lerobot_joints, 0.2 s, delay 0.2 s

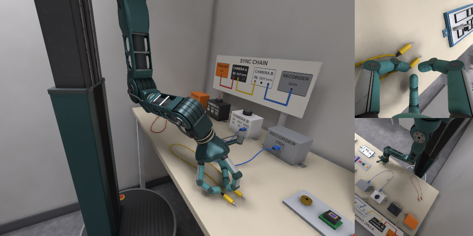R joints 62 2 95 34 -83 51, 329 -344 24, 26 -53 -81, -60 -74 29, 21, tips 0 -19 136, 16 9 136, -16 9 136. Torso joints 740. Base. Camera 129 -652 377, 16 91 -38, 99 -16 4
{"j1.pos": 62.0, "j2.pos": 2.0, "j3.pos": 94.6, "j4.pos": 33.8, "j5.pos": -83.2, "j6.pos": 50.8, "grip.pos": 14, "thumb_x.pos": 0.0, "thumb_y.pos": -18.6, "thumb_z.pos": 136.1, "index_x.pos": 15.7, "index_y.pos": 9.1, "index_z.pos": 136.0, "middle_x.pos": -16.4, "middle_y.pos": 9.5, "middle_z.pos": 136.2, "t1.pos": 740.2, "forward.pos": 0.0, "left.pos": 0.0, "turn_left.pos": 0.0}

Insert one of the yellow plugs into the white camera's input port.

{"j1.pos": 62.0, "j2.pos": 3.3, "j3.pos": 89.9, "j4.pos": 34.1, "j5.pos": -80.6, "j6.pos": 48.6, "grip.pos": 14, "thumb_x.pos": 0.0, "thumb_y.pos": -18.6, "thumb_z.pos": 136.1, "index_x.pos": 15.8, "index_y.pos": 9.4, "index_z.pos": 135.9, "middle_x.pos": -17.0, "middle_y.pos": 9.4, "middle_z.pos": 136.1, "t1.pos": 740.2, "forward.pos": 0.0, "left.pos": 0.0, "turn_left.pos": 0.0}
